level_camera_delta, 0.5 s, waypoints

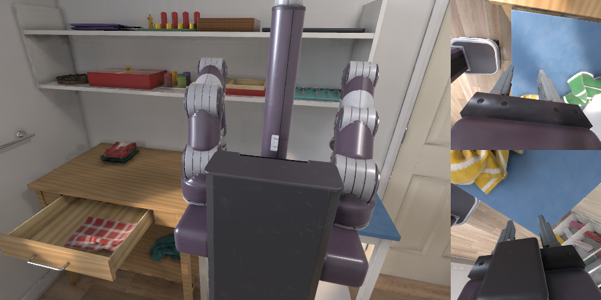R 489 575 886, 24 96 13, 71 -27 65, 50. L -25 566 973, 1 99 13, 32 -13 94, 50. Base. Camera 1537, 0 42 91, 100 -1 0

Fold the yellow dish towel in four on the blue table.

R406530513478438523500 L500500500 B500500500
